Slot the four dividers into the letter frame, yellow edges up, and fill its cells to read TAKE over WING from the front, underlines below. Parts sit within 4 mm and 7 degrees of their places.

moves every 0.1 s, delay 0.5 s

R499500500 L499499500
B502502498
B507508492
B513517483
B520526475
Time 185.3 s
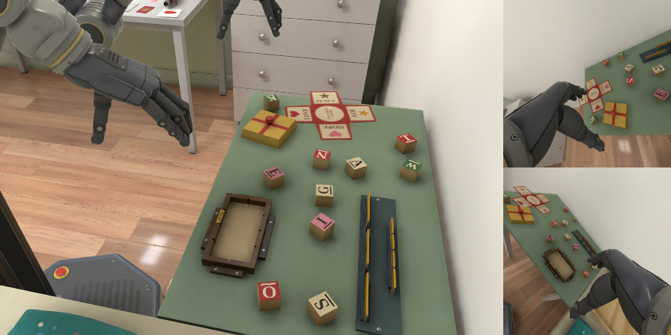C541 R460590370500600500599500514096t515488623i521606624m504606625r487607622l472604602e391599346 L497594467500600500401500485096t515512623i521394624m504394625r487393622l472396602e414594475

B527533468
B532538461
B536543456
B539547453
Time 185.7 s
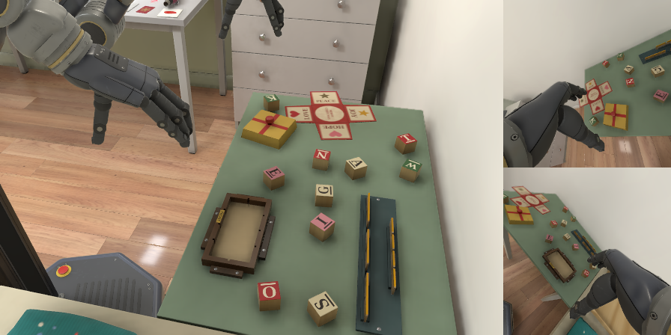C541 R460590369500600501599500513096t515488623i521606624m504606625r487607622l472604602e392599348 L499593466500600500401500487096t515512623i521394624m504394625r487393622l472396602e416593476

B542549450
R499499501 L499500501 B543550448
B542550449
B540548451
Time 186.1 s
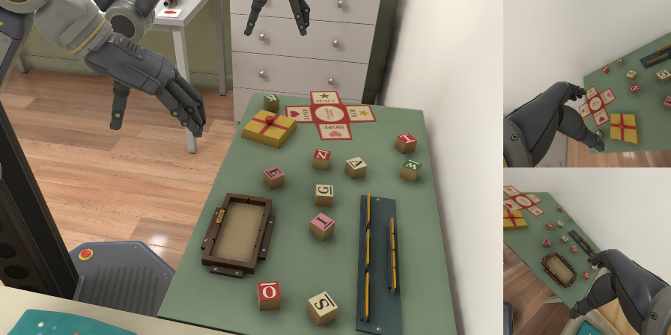C541 R465590378500600500600500502096t515488623i521606624m504606625r487607622l472604602e394599360 L514594470500600500400500498096t515512623i521394624m504394625r487393622l472396602e430593486

B538545454
B535541458
B530536464
B524529470
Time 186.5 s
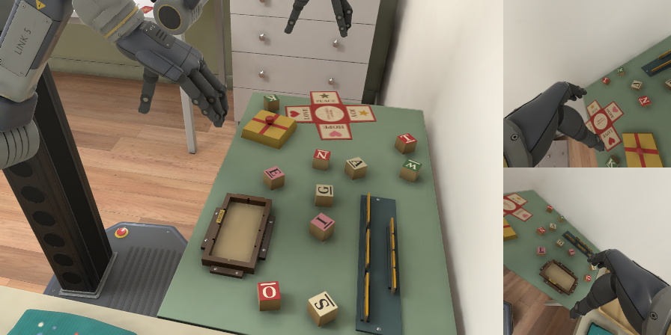C541 R475590387500600500599500485096t515488623i521606624m504606625r487607622l472604602e402599385 L539594469500600500401500515096t515512623i521394624m504394625r487393622l472396602e462593502

B518522477
B511514486
B504506494
hold
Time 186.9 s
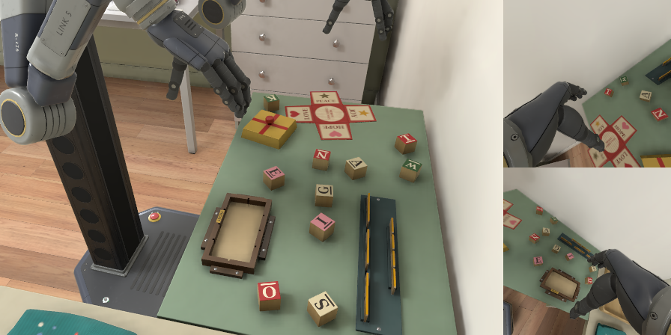C541 R483589394500600500596500472096t515488623i521606624m504606625r487607622l472604602e411599400 L558594467500600500404500528096t515512623i521394624m504394625r487393622l472396602e485594508

hold
hold
hold
hold
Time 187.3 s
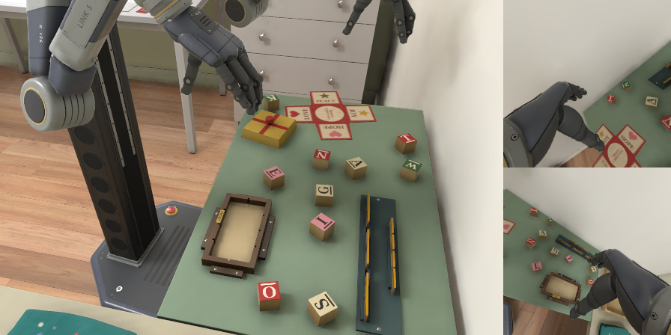C541 R486589396500600500594500467096t515488623i521606624m504606625r487607622l472604602e414599405 L564594465500600500405500532096t515512623i521394624m504394625r487393622l472396602e493594510

hold
hold
hold
hold
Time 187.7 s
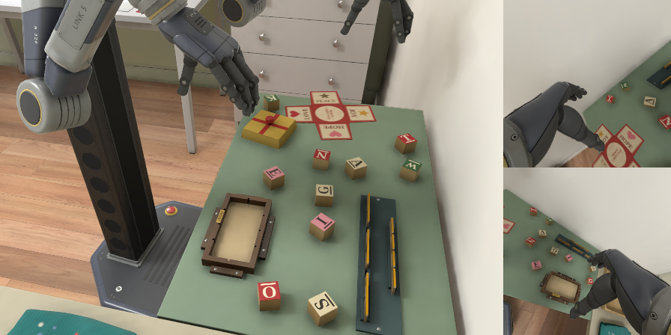C541 R485589395500600500594500467096t515488623i521606624m504606625r487607622l472604602e414599405 L563594464500600500405500532096t515512623i521394624m504394625r487393622l472396602e493594510

hold
R500503501e500503499 L500503501e501503500
R500510501e500510499 L500510501e501510500
R499517501e500517500 L499517501e500517500
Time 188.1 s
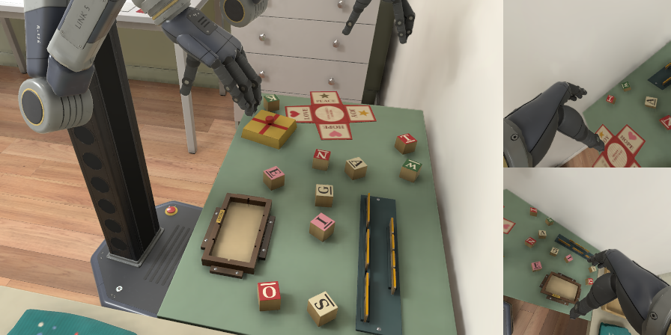C541 R486589395500600500594500467096t515488623i521606624m504606625r487607622l472604602e414599405 L563594464500600500405500532096t515512623i521394624m504394625r487393622l472396602e493594510

R498523501e500522508 L499522501e499521500
R498526501e500525514 L499525501e498522501
R499524501e500523509 L499524501e498522501
R499520501e500520500 L499520501e500520500
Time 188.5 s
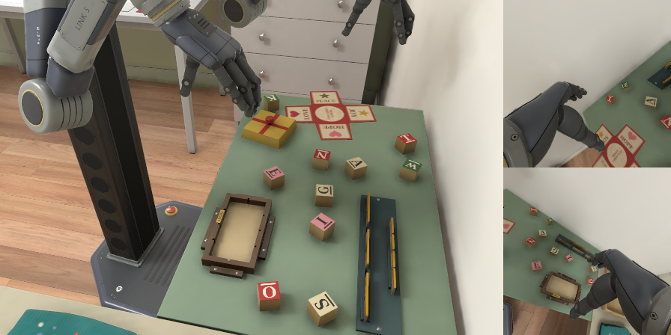C541 R486591395500600500594500467096t515488623i521606624m504606625r487607622l472604602e414600406 L563595464500600500405500532096t515512623i521394624m504394625r487393622l472396602e493594510

R499518500e500519496 L499518500e501519499
R499519500e500520498 L499519500e501519500
R499520501e500520498 L499519501e501520500
R499520501e500521500 L499520501e500520500
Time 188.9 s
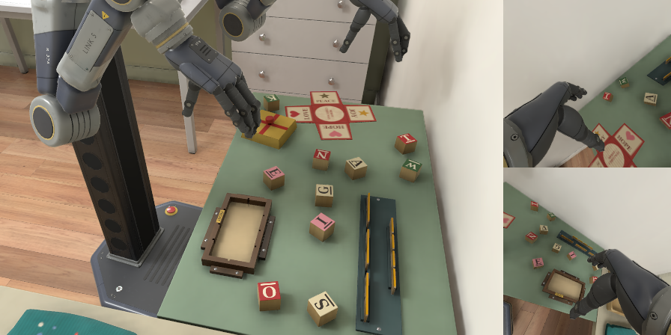C541 R485602395500600500594500467096t515488623i521606624m504606625r487607622l472604602e414612410 L563607464500600500405500532096t515512623i521394624m504394625r487393622l472396602e492605511

R499518501e500519496 L499518501e501519499
R499513501e501515483 L499513501e504517498
R499506501e501508484 Le504510498
Re500502493
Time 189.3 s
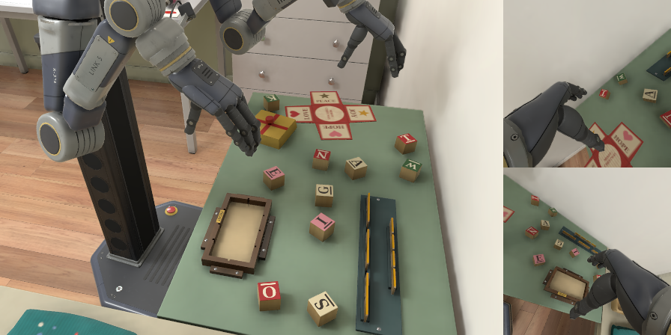C541 R486610395500600500595500467096t515488623i521606624m504606625r487607622l472604602e414618410 L563615464500600500405500532096t515512623i521394624m504394625r487393622l472396602e493612510

hold
hold
hold
hold
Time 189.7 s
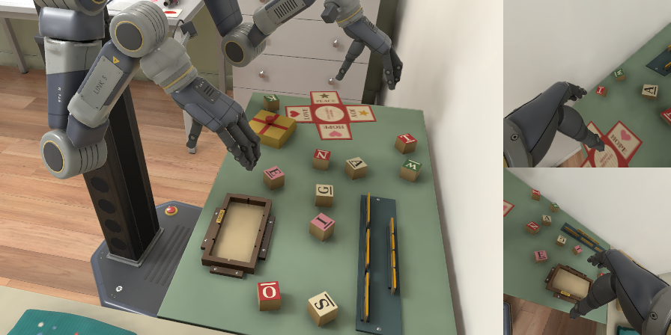C541 R486617395500600500594500467096t515488623i521606624m504606625r487607622l472604602e414627405 L563622464500600500405500532096t515512623i521394624m504394625r487393622l472396602e493621510

Rr500499500
Ri501500500m501500500r500482501l500495503
Ri502500500r501452490l503467506
Ri502500500m502500500r502438461l507440489 L499500501
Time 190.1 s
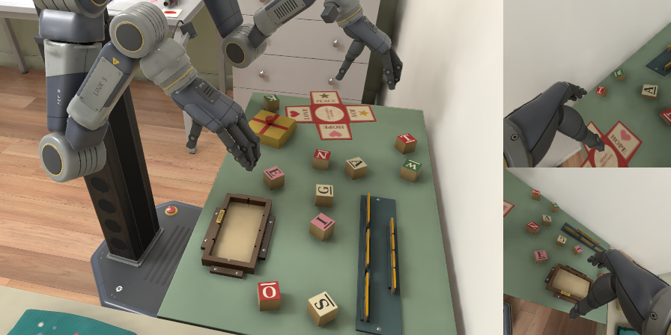C541 R485617395500600500594500467096t515488623i521606624m504606625r487607622l472604602e414627405 L563621464500600500405500532096t515512623i521394624m504394625r487393622l472396602e494621510

Rr502456449l507443460
Rl502471455
Rr501498481
Rl501501489
Rr500500495l501500495
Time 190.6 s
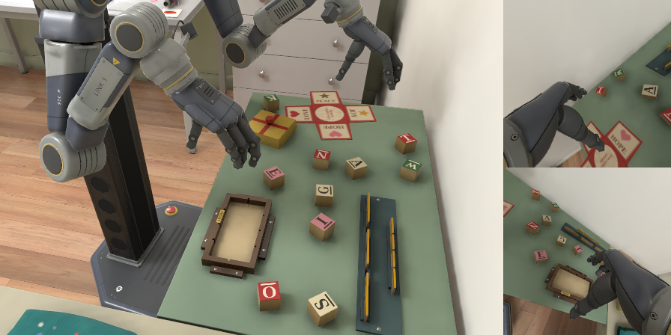C541 R485617395500600500594500467096t515488623i522605624m505606625r488571618l474583609e414627405 L563621464500600500405500532096t515512623i521394624m504394625r487393622l472396602e494621510

R500501500
R503503499500499501500
R508506498500497502500
R513509496500496502500
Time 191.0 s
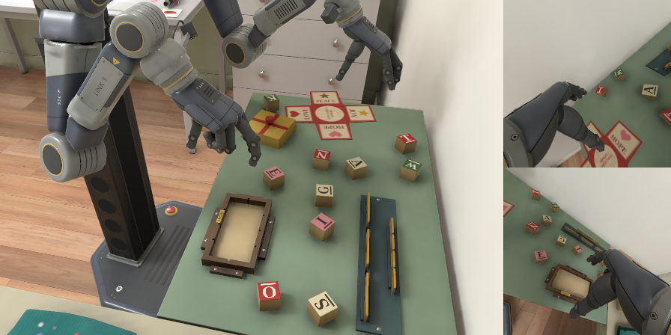C541 R485617395500600500594500467096t515488623i523606624m506606625r490540569l478539563e414627405 L563621464500600500405500532096t515512623i521394624m504394625r487393622l472396602e493621510

R517513493501496503500e502494482
R521516492501495504500e503491477
R524518490501494504500e506490475
R528520488500494504500e510488473
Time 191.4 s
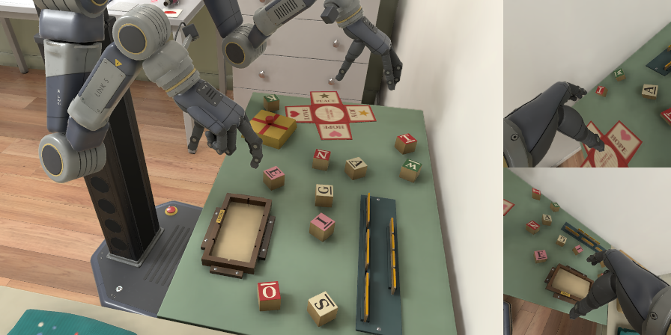C541 R487618394498600500595502469096t515488623i523606624m506606625r490540566l479539560e414626403 L563621464500600500405500532096t515512623i521394624m504394625r487393622l472396602e493621510

R532521487500495503500e513486471
R535520485500496503500e517484471
R537518483500497502500e521481472
R540515482500498501500e524479473
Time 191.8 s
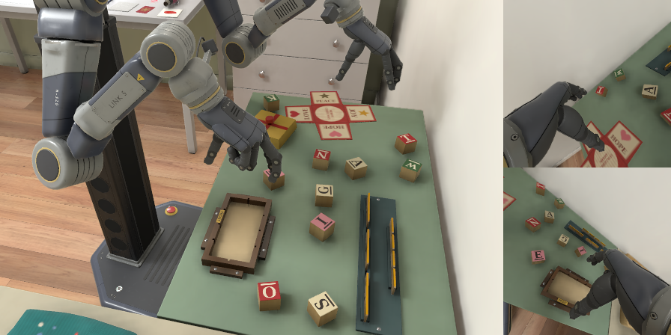C541 R495624391493600501597507476096t515488623i523606624m506606625r490540566l479539559e415624397 L563621464500600500405500532096t515512623i521394624m504394625r487393622l472396602e493621510

R542512481e528478475
R543507480e530477478
R544501480499501497500e531476482
R545496481499501495500e531476486
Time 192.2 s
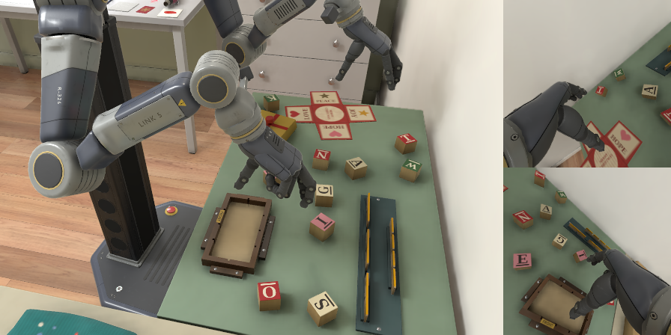C541 R512635383486599501598514483096t515488623i523606624m506606625r490540566l479539559e424615381 L563621464500600500405500532096t515512623i521394624m504394625r487393622l472396602e493621510

R544493484499502495500e531476490
R541489486499503495500e530477493
R537486488499502494500e527480496
R532486490499502494500e523483498
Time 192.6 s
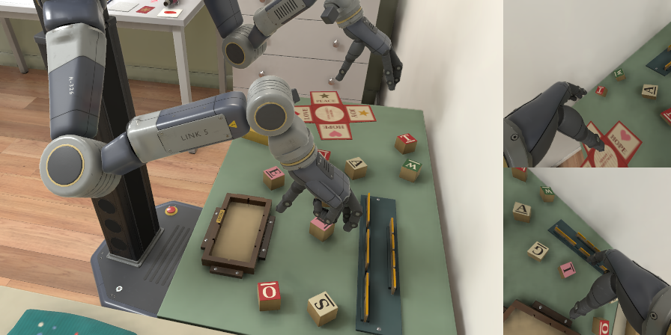C541 R528638375486599501598514484096t515488623i523606624m506606625r490540566l479539559e433607372 L563622464500600500405500532096t515512623i521394624m504394625r487393622l472396602e493621510

R527487493499502495500e519485500
R521488495500502496500e515488501
R514491497500502496500e510492501
R506495499
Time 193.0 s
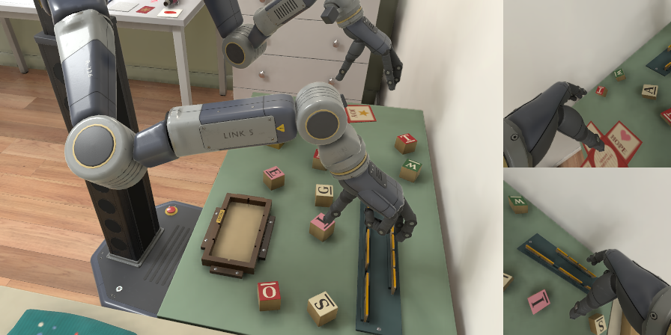C541 R549634367493600501598507481096t515488623i523606624m506606625r490540566l479539559e450594367 L563622464500600500405500532096t515512623i521394624m504394625r487393622l472396602e493621510

R501498501
hold
hold
hold
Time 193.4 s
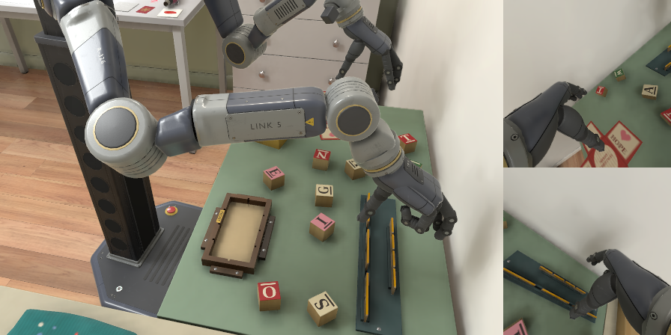C541 R560630363499600500597501478096t515488623i523606624m506606625r490540566l479539559e456589366 L563621464500600500405500532096t515512623i521394624m504394625r487393622l472396602e493621510

hold
R498499502
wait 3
R499504502t500505501i500491501m500494500 L500494502
R499510502t500512501i500485501m500488500 L501490505
R499517501t500511501i501486500m500488500 L505489514
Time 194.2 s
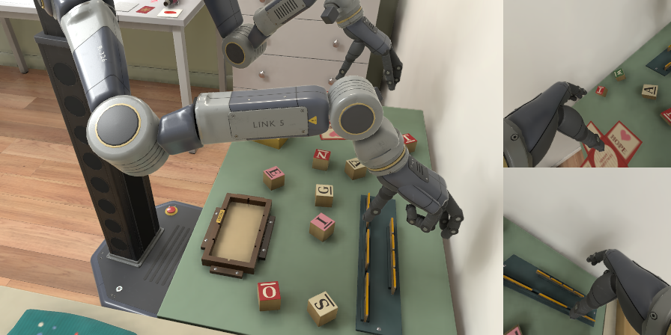C541 R560629364500600500597500478096t515488623i523606624m506606625r490540566l479539559e456589366 L563622464500600500405500532096t515512623i521394624m504394625r487393622l472396602e493621510

R499522501t500513500i501489500m500488500 L510491525
R499525501t500512500i500488500m500488500 L515495534
R500525502t500512500i500487500m500488500 L517497538
R499519501t500512500i500488500m500488500 L515498535
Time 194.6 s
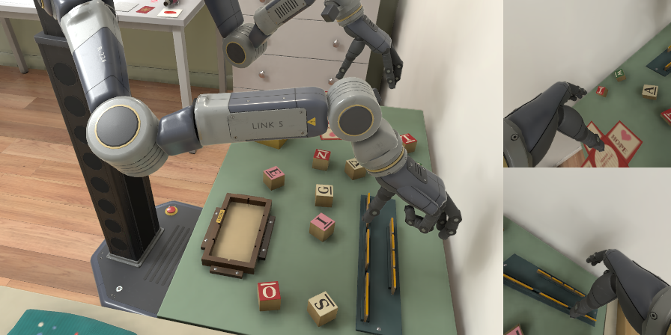C541 R560632364500600500597500478090t515493624i523596626m506600625r490540566l479539559e456590367 L564619465500600500405500532096t515512623i521394624m504394625r487393622l472396602e494620510

R499512501t500511500i500488500m500488500 L512499530
R499506500t500510500i500488500m500488500 L509500522
Rt500509500i500489500m500488500 L506500515
Rt500510500i500495500m500489500 L502499507
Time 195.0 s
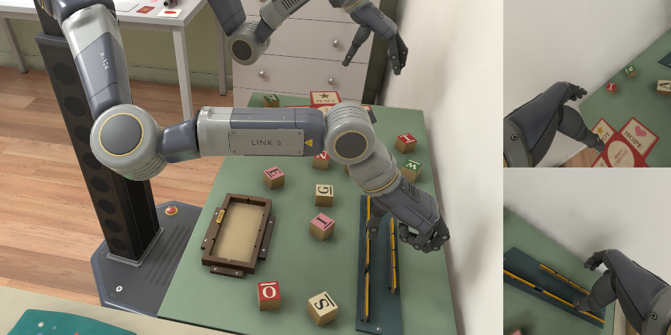C541 R560641364500600500597500478063t515507624i524583625m506587625r490540566l479539559e456593369 L569617476500600500405500532096t515512623i521394624m504394625r487393622l472396602e496620512

Rt500510500i500497500m500495500
Rt500502499i500497499m500498499
Rt501513496i499491498m500493497r500500498l500500498 L499500501
R499499501t500502499i500499499m500498499r501500500l501500500
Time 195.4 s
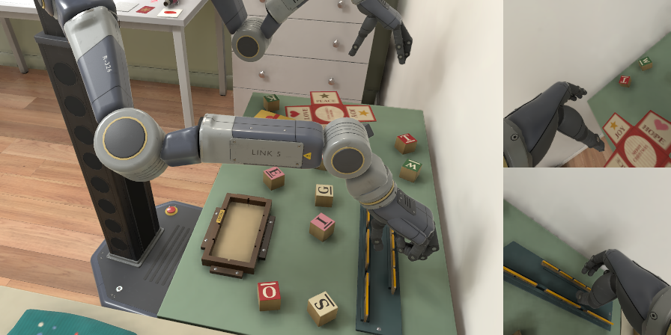C541 R560646364500600500597500478034t515520624i524567625m506572625r490540566l479539559e456596371 L575617487500600500405500532096t515512623i521394624m504394625r487393622l472396602e498619516

Rt501513497i499496499m500494498r500500499l500500499
Rt502519494i499493498m500492497r500500497l500500497
Rt502520492i498490496m500491496l501500497 L499499501
Rt499489504i501506502m500505503r500500502l500500502
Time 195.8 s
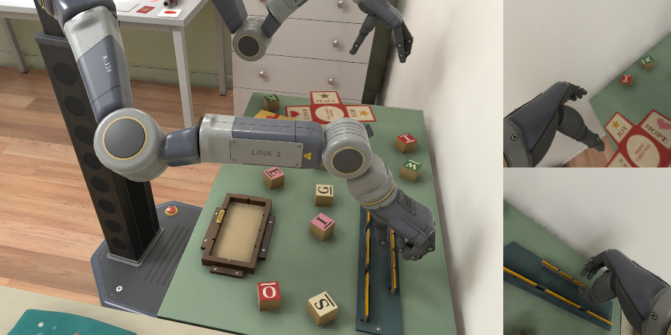C541 R560646364500600500597500478016t515530623i524560625m506563624r490540565l479539559e456596371 L575617488500600500405500532096t515512623i521394624m504394625r487393622l472396602e499619516

Rr500500502l500500502
Rr500500502
Rm500503501r500500501l500500501
R499502501
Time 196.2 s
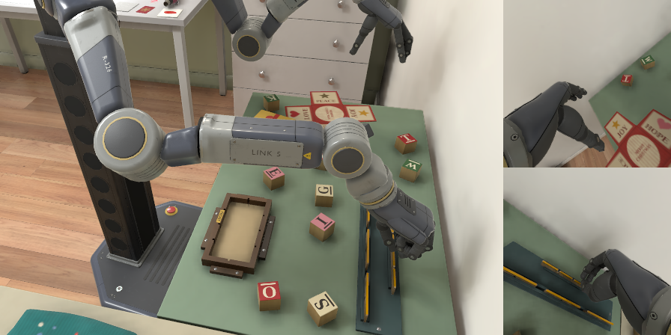C541 R560646364500600500597500478000t516546619i523555623m506554621r490540563l479539556e456596371 L575617488500600500405500532096t515512623i521394624m504394625r487393622l472396602e499619516

R499508500
R499512500 L499500501
R499512501
R499510502e502500501
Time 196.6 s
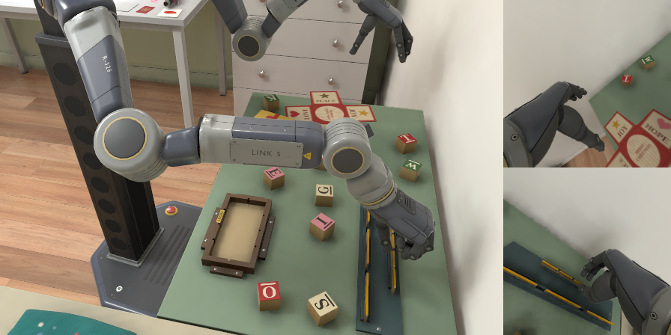C541 R560646364500600500597500478015t515532624i524562625m506562625r490540565l478539559e455596371 L575617488500600500405500532096t515512623i521394624m504394625r487393622l472396602e499619516

R499507501
R499503500
R499501501
hold
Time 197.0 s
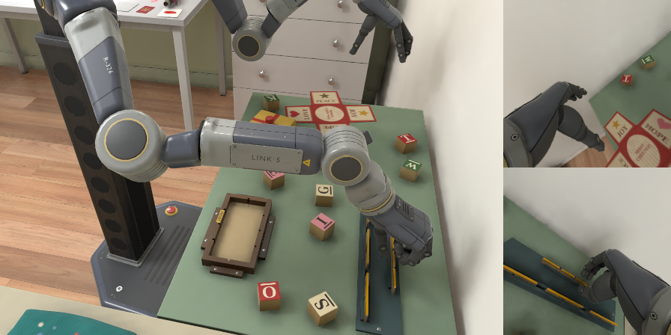C541 R560651364500600500597500478016t515531625i524562625m506562625r490540566l478539559e456598372 L575617488500600500405500532096t515512623i521394624m504394625r487393622l472396602e499619516

Rt500505500i500496500m500495500
Rt500506500i500495500
Rt500506500i500494500m500495500
Rt500506500i500494500m500494500
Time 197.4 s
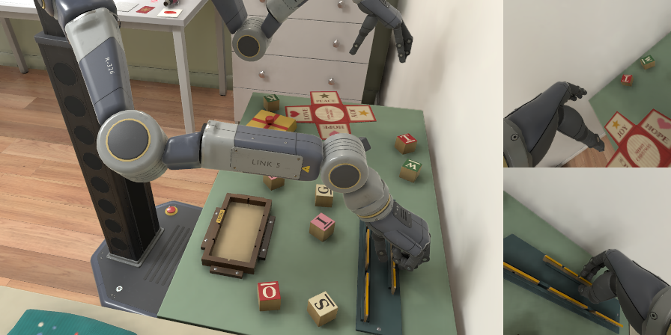C541 R560653364500600500597500478016t515531625i524562625m506562625r490540566l478539559e456598372 L575617488500600500405500532096t515512623i521394624m504394625r487393622l472396602e499619516

Rt500505500i500494500m500495500
Rt500505500i500495500m500499500
Rt500503499i499498499m500497498
Rt500508497i498496498m500495497r500501498l501500498
R499499501r500500497
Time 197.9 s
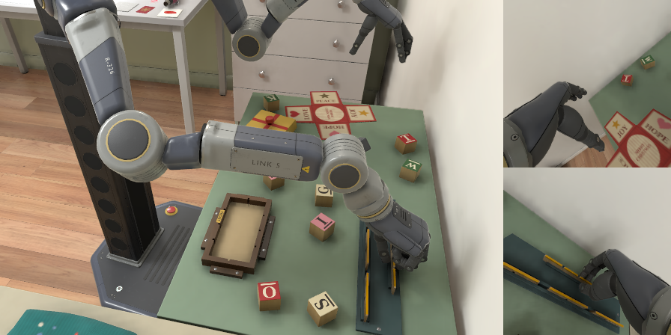C541 R560653364500600500597500478005t515537625i524557626m506557626r490540566l478539559e456598372 L575617488500600500405500532096t515512623i521394624m504394625r487393622l472396602e499619516

R499493501t501509497i499494498m500495499l501500497
R499485500r500500497
R497475500r500500497l500500498
R493468502m499496498r500500497l500500498
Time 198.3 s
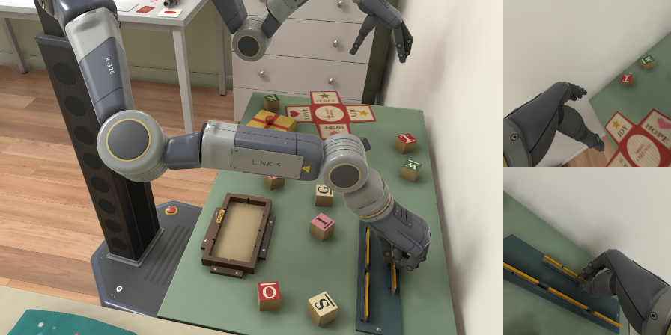C541 R560653364500600500597500478001t515539625i524554626m506556626r490540566l478539559e456598372 L575617488500600500405500532096t515512623i521394624m504394625r487393622l472396602e499619516

R480467505
R466471508499499501500r500500497l501501498e473501488
R455482510e464507491
R451493510e459513497
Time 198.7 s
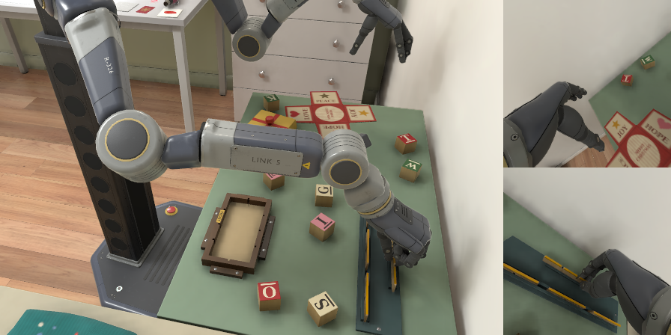C541 R560649364500600500597500478000t515540625i524554626m507554626r490540562l479539556e455596370 L575617488500600500405500532096t515512623i521394624m504394625r487393622l472396602e499619516

R449499511r499501499l500501499e457516502
R449500512500500501500e457516506 L499500501
R449500512e457516510
R449500512500500501500r500501499l500501499e457515513
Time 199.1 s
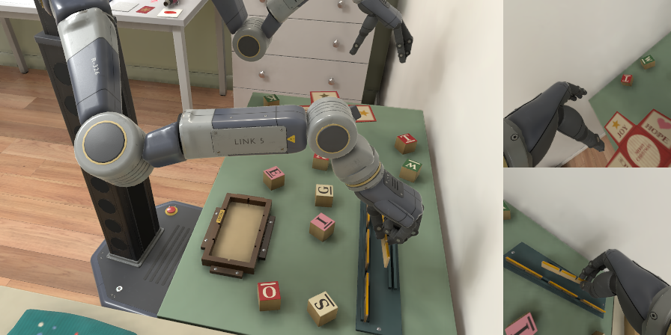C541 R549636366500600499598500478000t515540625i524553626m506554626r491540559l479540554e443597366 L575617488500600500405500532096t515512623i521394624m504394625r487393622l472396602e499619516

R449501512e457513517
R449502511e456511521
R449505511500500501500r500502499e455510526
R452509511e456507529
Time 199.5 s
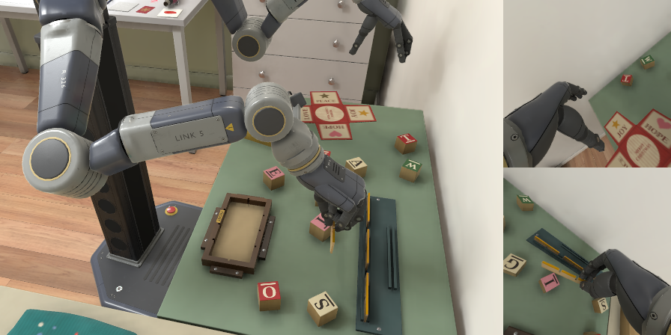C541 R527635371500600499598500478000t515540625i524553626m506554626r490541558l479541552e424604369 L575617488500600500405500532096t515512623i521394624m504394625r487393622l472396602e499619516

R463517509e462500524
R476524506500499501500e468483503
R487523503e480476487
R495517501500500501500e491481485
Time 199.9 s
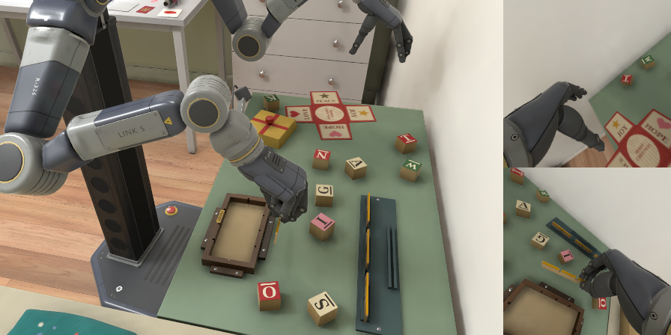C541 R508635375500600498597500478000t515540625i524553626m506554626r490541557l478542552e409609376 L575617489500600500405500532096t515512623i521394624m504394625r487393622l472396602e499619516

R499509501e498489489
R499504501e500492492
hold
hold
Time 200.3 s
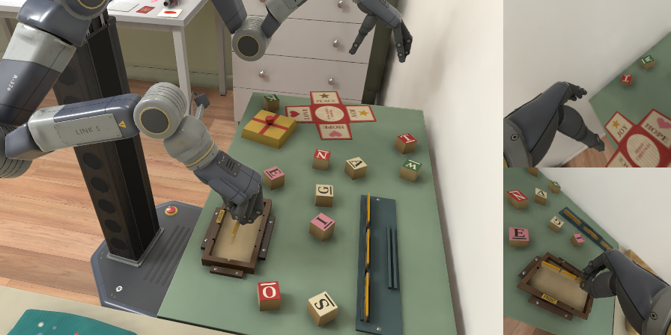C541 R491643379499600498598501478000t515540625i524553626m506554626r490543556l478542552e389605383 L575617489500600500405500532096t515512623i521394624m504394625r487393622l472396602e499619516

hold
R499498500505501498500e498490493
R499497499510501497500e494480487
R499497499512502496500e494476485
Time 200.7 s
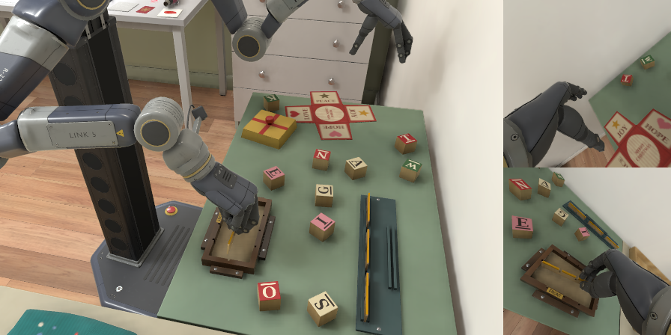C541 R491647379498600498598501478000t515540625i524553626m506554626r490543556l478542552e388601380 L575617488500600500405500532096t515512623i521394624m504394625r487393622l472396602e499619516

R499497499512502496500e495477487
R499499500508501498500e498482489
Re500489493
hold
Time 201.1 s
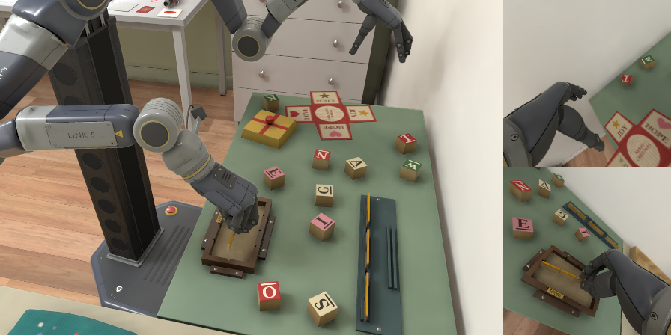C541 R491647379500600503597501477000t515540625i524553626m506554626r490543556l478542552e386597377 L575617489500600500405500532096t515512623i521394624m504394625r487393622l472396602e499619516

R499500500
R499500500
hold
hold
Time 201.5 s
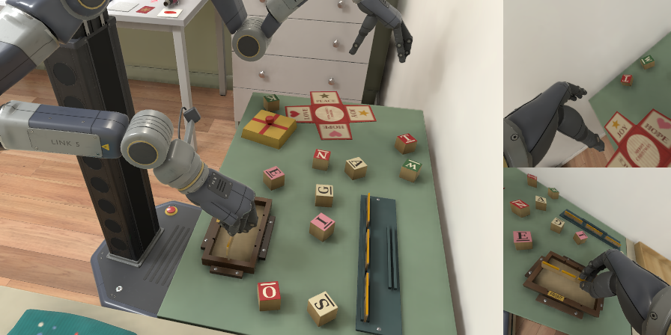C541 R491646379504599517597500475000t515540625i524553626m506554626r490543556l478542552e385590373 L575617488500600500405500532096t515512623i521394624m504394625r487393622l472396602e499619516

R501501501500501505500
R502503501501502510500
R502504500501501510500m500495497
R501502500500501506500
